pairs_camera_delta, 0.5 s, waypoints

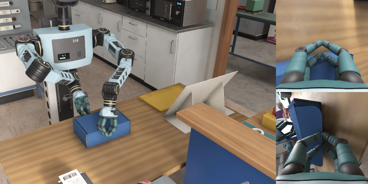R -296 117 1590, 41 86 -30, -36 46 81, 0, tips 18 -7 131, 19 6 131, -19 7 131, -19 -5 131. L -153 203 1388, -10 100 -1, -85 -9 -51, 0, tips 18 7 131, 19 -6 131, -19 -5 131, -19 8 130. Base. Camera 890, 3 -89 -45

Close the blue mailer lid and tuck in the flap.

R: position x=+6 y=-2 z=-11 rotation rx=-1.2 ry=+0.2 rz=-0.4 thumb thumb_x=+0 thumb_y=+4 thumb_z=-2 index index_x=+0 index_y=-8 index_z=-4 middle middle_x=+0 middle_y=-7 middle_z=-3 ring ring_x=+0 ring_y=+7 ring_z=-3 | L: position x=-1 y=+0 z=+0 rotation rx=+0.0 ry=+0.1 rz=+0.0 thumb thumb_x=+0 thumb_y=-2 thumb_z=-1 index index_x=+0 index_y=+5 index_z=-2 middle middle_x=+0 middle_y=+4 middle_z=-2 ring ring_x=+0 ring_y=-4 ring_z=-1 | base forward=+0 left=+0 turn_left=+0.0
